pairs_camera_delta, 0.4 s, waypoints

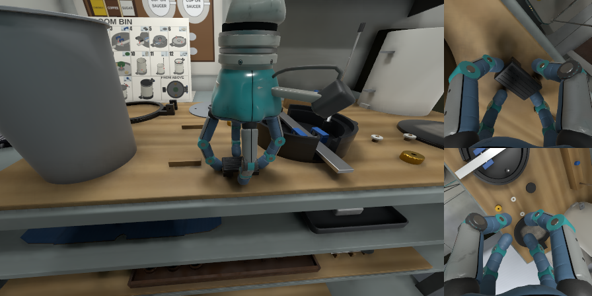R 267 -237 160, -1 72 69, 94 -23 25, 26, tips 0 -20 123, 20 0 124, 0 20 123, -20 0 123. L 26 21 235, 0 85 53, 7 53 -85, 47, tips 0 31 123, 31 0 123, 0 -30 123, -31 0 123. Base. Head 0 32. Camera 165, 0 -85 -52

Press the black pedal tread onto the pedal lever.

R: position x=+0 y=+0 z=+0 grip=-1 thumb thumb_x=+0 thumb_y=+0 thumb_z=+0 index index_x=+0 index_y=+0 index_z=+0 middle middle_x=+0 middle_y=+0 middle_z=+0 ring ring_x=+0 ring_y=+0 ring_z=+0 | L: position x=+0 y=-35 z=-22 rotation rx=+0.1 ry=+0.0 rz=+0.0 grip=+1 thumb thumb_x=+0 thumb_y=+0 thumb_z=+0 index index_x=-4 index_y=+0 index_z=-1 middle middle_x=+0 middle_y=-1 middle_z=+0 ring ring_x=+5 ring_y=+0 ring_z=-1
